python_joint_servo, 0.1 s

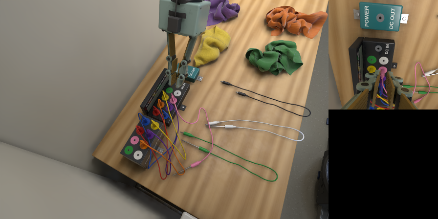R joints -4 63 60 30 59 -100, 1039 221 116, -1 43 -90, -100 4 3, 16. Torso joints 183. Base. Camera 825 552 615, 34 -36 -87, -87 -47 -14
arm.servo_j([-0.074, 1.104, 1.055, 0.527, 1.028, -1.739])
arm.gripper.move(0.016)
torso.move(0.183)
base.move(0.000, 0.000, 0.000)

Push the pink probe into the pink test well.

arm.servo_j([-0.040, 1.154, 0.936, 0.585, 1.219, -1.469])
